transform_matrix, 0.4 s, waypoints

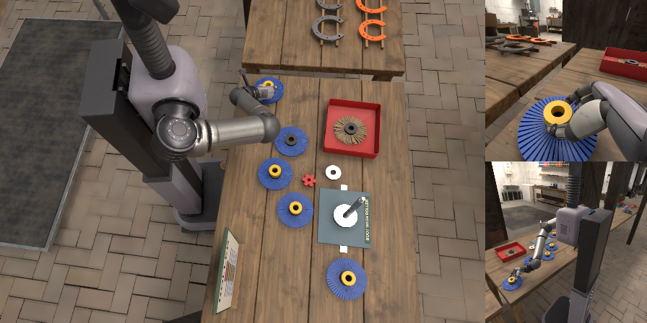R 328 270 37, 12 70 -70, 99 -17 0, 23, tips 13 14 105, 13 62 105, 6 37 53, -9 35 47. Base. Camera 282 -510 1141, -6 38 -92, 100 -3 -8
matrix: 0.115 0.986 0.122 0.328 0.695 -0.168 0.699 0.270 0.709 0.004 -0.705 0.037; gripper: 0.023; thumb: 0.013 0.014 0.105; index: 0.013 0.062 0.105; middle: 0.006 0.037 0.053; ring: -0.009 0.035 0.047
base: 0.000 0.000 0.000

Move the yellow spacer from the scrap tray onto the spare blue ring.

matrix: 0.116 0.986 0.122 0.328 0.696 -0.168 0.698 0.270 0.708 0.004 -0.706 0.037; gripper: 0.032; thumb: 0.013 0.007 0.105; index: 0.013 0.069 0.105; middle: 0.006 0.037 0.054; ring: -0.009 0.035 0.048
